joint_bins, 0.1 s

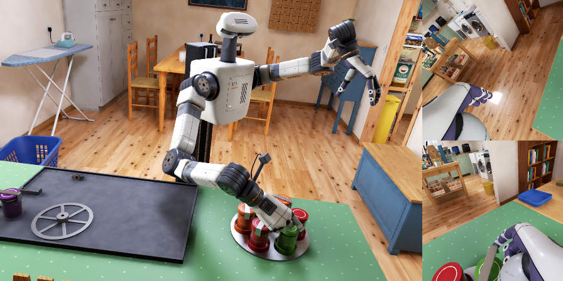R joints 32 40 4 76 70 -70 18, 650 -408 112, 17 69 -70, 97 -24 0, 40, tips 13 10 124, 15 84 125, 6 45 62, -10 43 56, -22 42 51. L joints 110 6 -71 65 68 -98 55, 629 -19 415, 0 0 -100, -100 0 0, 96, tips 15 12 123, 21 -106 124, 4 -106 125, -13 -107 122, -28 -104 102. Torso joints 617. Base. Camera 920 -1146 684, -57 71 -42, 75 65 9

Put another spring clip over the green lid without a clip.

125 127 129 128 128 130 126 65 128 128 128 128 128 128 128 128 128 128 128 128 128 128 128 128 128 128 128 128 128 128 255 128 128 128 128 128 128 128 128 128 128 128 128 128 128 128 128 128 128 128
